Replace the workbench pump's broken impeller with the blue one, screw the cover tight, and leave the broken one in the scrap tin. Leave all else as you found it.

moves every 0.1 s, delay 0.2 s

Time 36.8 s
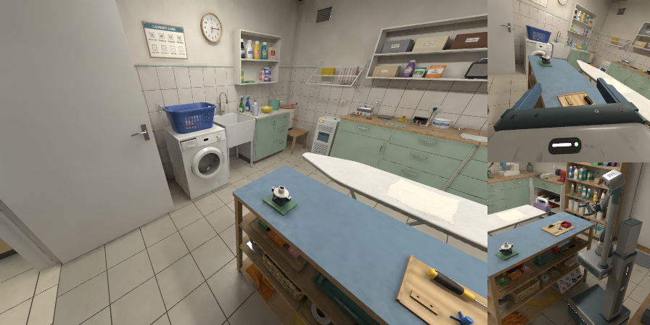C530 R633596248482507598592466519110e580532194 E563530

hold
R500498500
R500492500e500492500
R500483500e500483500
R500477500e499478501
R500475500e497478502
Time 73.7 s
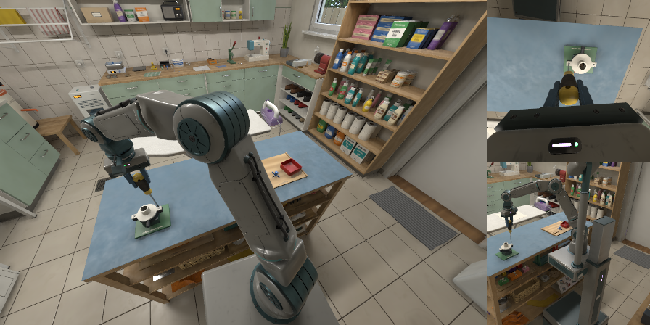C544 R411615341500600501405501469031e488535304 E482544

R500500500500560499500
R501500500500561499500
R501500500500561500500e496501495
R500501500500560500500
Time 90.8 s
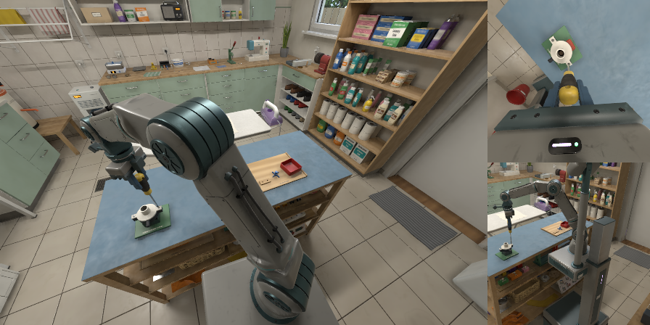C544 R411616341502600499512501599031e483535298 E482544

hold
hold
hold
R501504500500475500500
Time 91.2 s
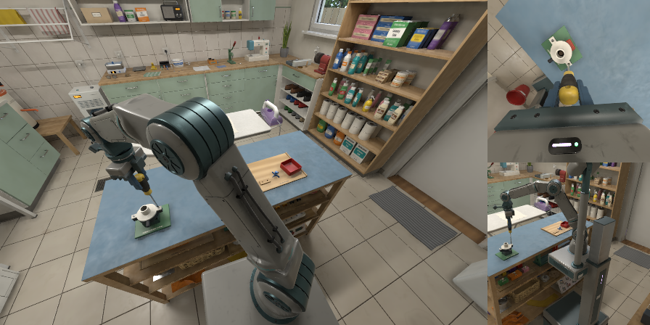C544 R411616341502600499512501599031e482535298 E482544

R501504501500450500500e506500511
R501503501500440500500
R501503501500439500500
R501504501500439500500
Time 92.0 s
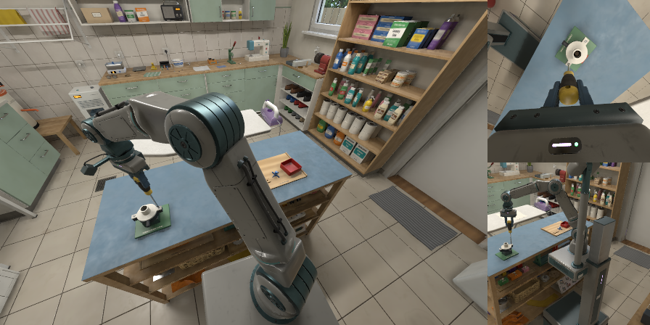C544 R411616342500600501402500522031e487535305 E482544

R500504501501439500500
R500504501500439500500
R500504501500439500500
R500504501501438500500e507505516
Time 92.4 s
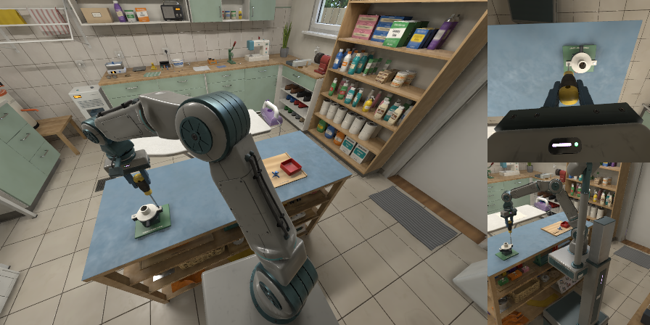C544 R411616341499600501422500438031e490536309 E482544

R500504501501438500500
R500504501500439501500
R500504501500439501500
R500504500501439501500
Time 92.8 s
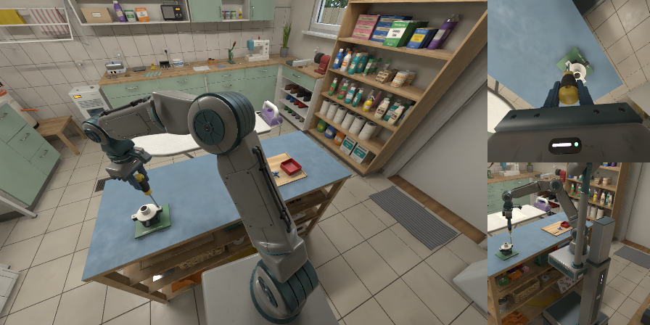C544 R411616341498600500500500400031e492537315 E482544

R500504500500439501500
R500504501500439501500
R500504501500438501500
R500504500500438501500e504513522
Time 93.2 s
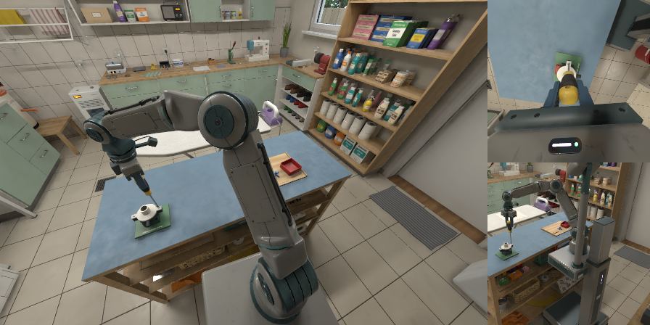C544 R411616341499600499578500437031e494540321 E482544

R500503500500443501500e504513521
R500498501500464500500
R500493500500490500500
R500492500500522500500
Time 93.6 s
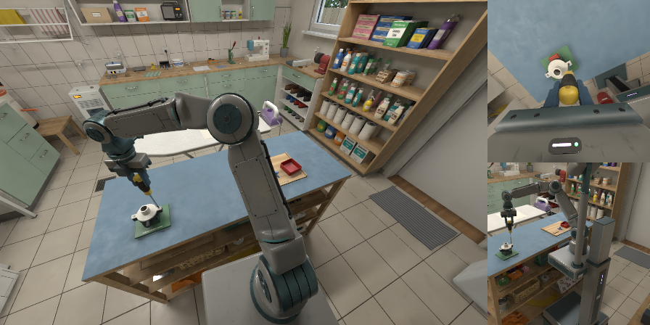C544 R411616341500600498600500507031e496545328 E482544

R500496499500547500500
R500499500500558500500
R500500500500560499500
R500499500499560499500
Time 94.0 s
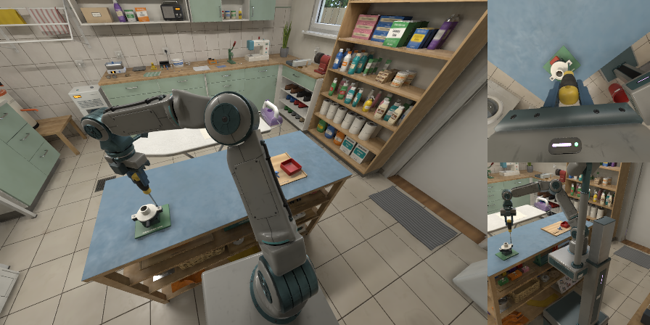C544 R411614341499600499589500454031e495541322 E482544

R500499500499560499500
R500500501500560499500e496494487
R500500500500560499500
R501500500500560500500
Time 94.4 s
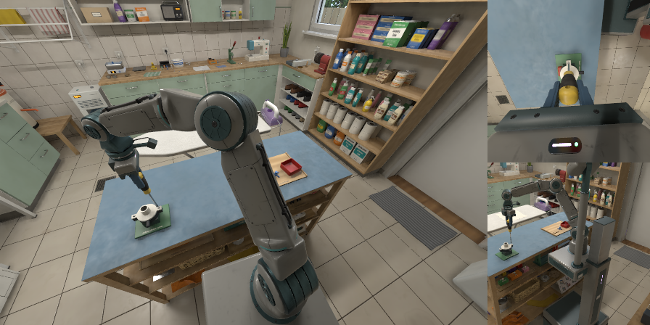C544 R411614341499600500519500402031e493538316 E482544

R501499500500560500500
R501500500500560499500
R500500500500560499500
R500500500500560499500
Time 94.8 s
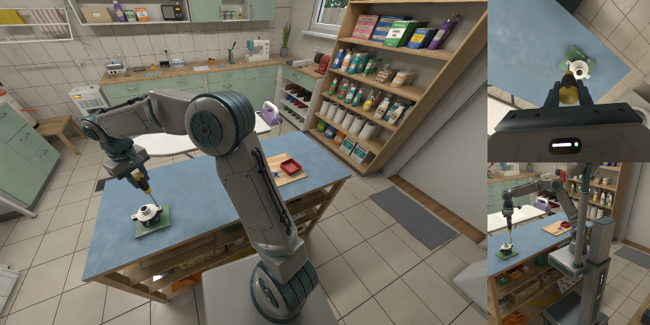C544 R411614341499600501436500423031e491536310 E482544

R501499500500561500500
R501500500500561500500
R501500500500560500500
R500500500500560500500
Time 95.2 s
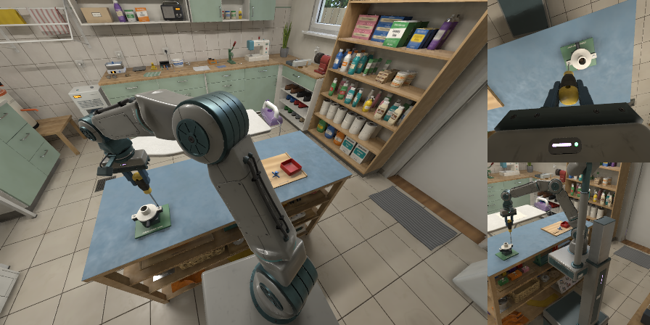C544 R411614341501600501400501503031e488535305 E482544

R500499500500560500500e495501495
R500500500499560500500
R501500500499561500500
R500500499500561499500
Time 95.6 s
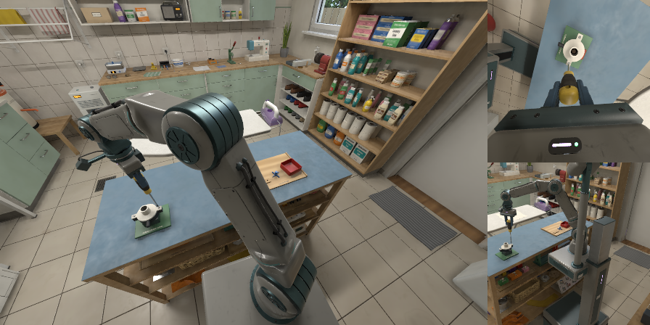C544 R411614342502600500439501579031e486535302 E482544

R500501499500556499500
R500504500500535500500
R500506501500513500500
R500505501
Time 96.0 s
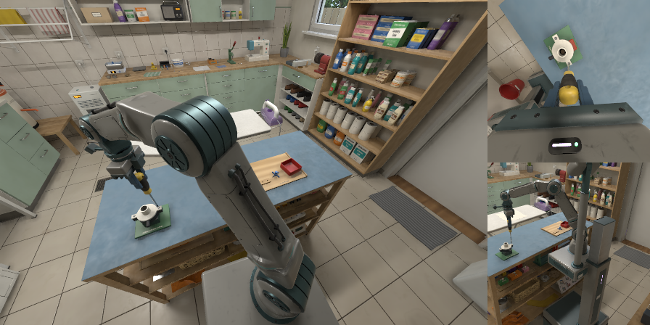C544 R411615341502600499510501600031e483535299 E482544

R500503500
hold
R500504500
hold
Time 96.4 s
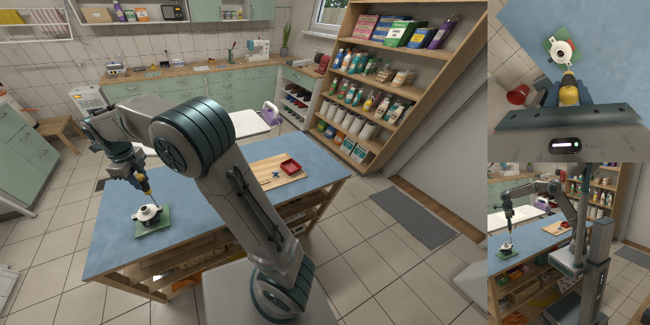C544 R411616341502600499512501599031e483535299 E482544

hold
R501503500500475500500
R501503500500450500500
R501504501500440500500
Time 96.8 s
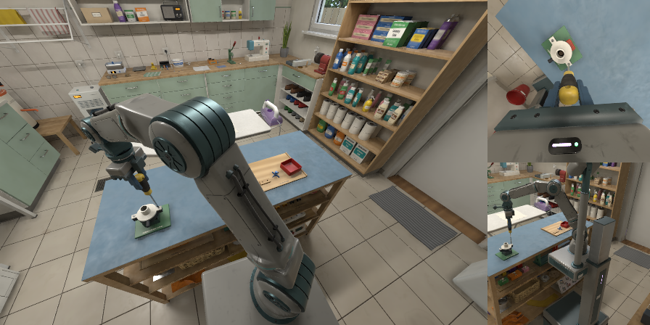C544 R411616341502600499499501600031e483535299 E482544

R501504501500439500500
R501504501500438500500
R501505501500438500500
R500505501500439500500
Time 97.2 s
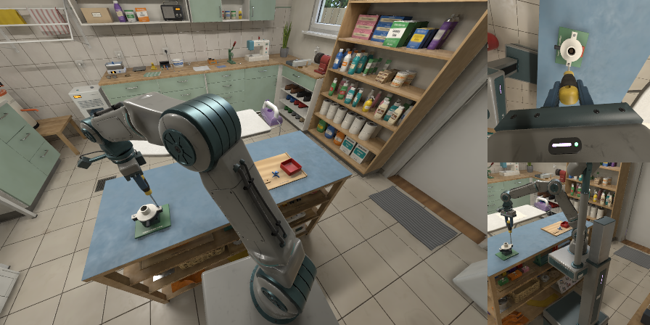C544 R411616341501600501422500562031e486535303 E482544

R500505501501439500500
R500505500501438500500e507502514
R500505501501438500500
R500505501500438500500
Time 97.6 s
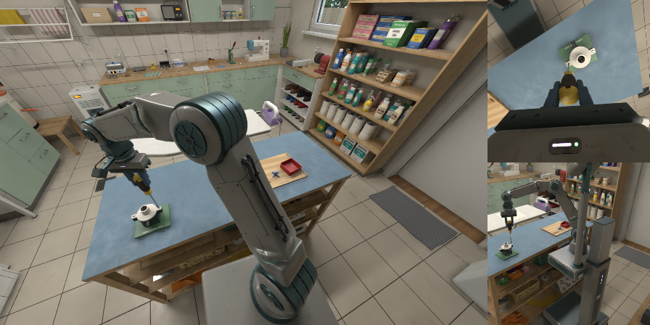C544 R411616341500600502402500478031e488535307 E482544

R500505501500439500500
R500505501500439500500
R500505500500438500500
R500505500500438501500
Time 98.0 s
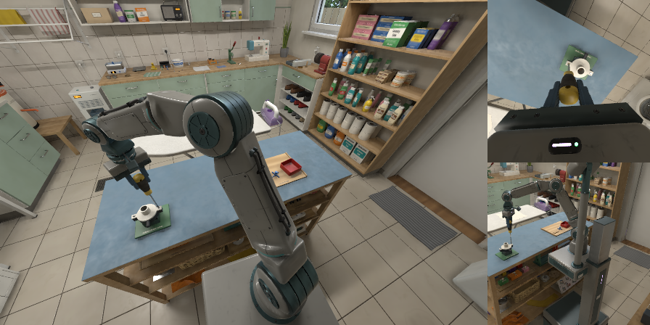C544 R411616341499600501456500410031e491537312 E482544

R500505500500438501500
R500505500500438501500
R500505500500439501500e506510520
R500505500500439501500e506511521
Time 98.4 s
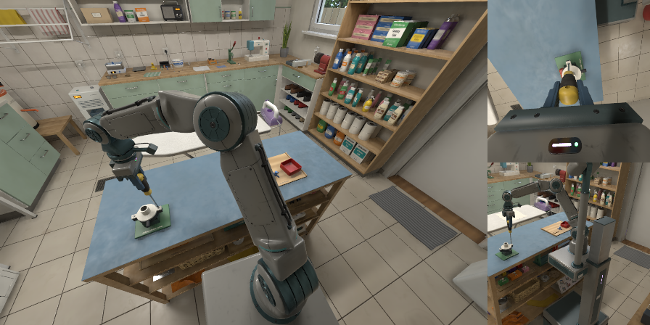C544 R411616341499600499543500410031e493539318 E482544

R500505501500438501500e505512521
R500505501500438501500e504513521
R500504501500443501500
R500499501500463501500
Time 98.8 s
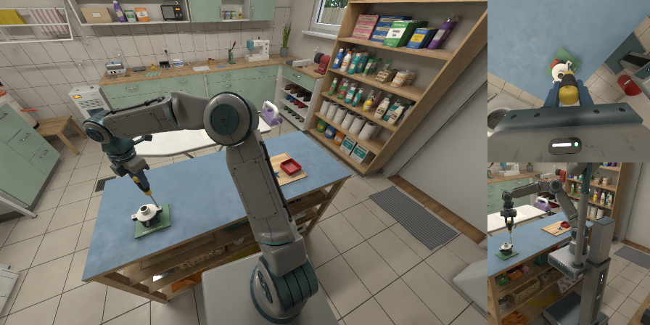C544 R411616341500600499597500478031e496543326 E482544

R500494500499490500500
R500493500500522500500
R500495499500546500500
R500499499500557499500
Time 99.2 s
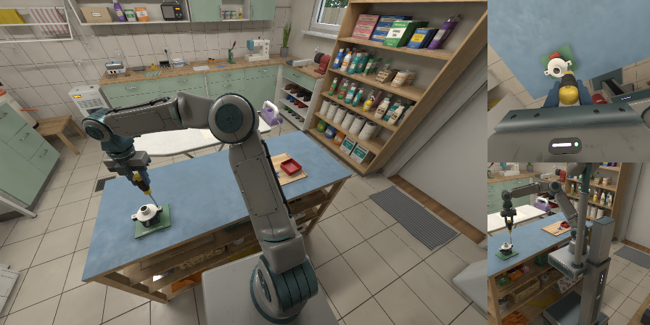C544 R411614341500600498600500494031e496544327 E482544

R500500501500560499500
R500500501500561499500
R500499500500560499500
R500499500500560499500e496494487
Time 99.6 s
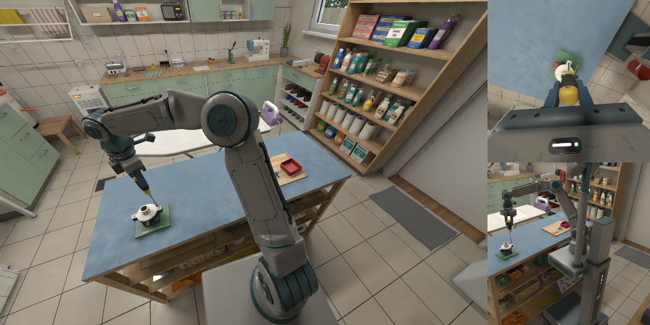C544 R411614341499600499560500420031e494539319 E482544

R500500500500560500500
R501500500500560500500
R501499500500560500500
R500500500499561499500
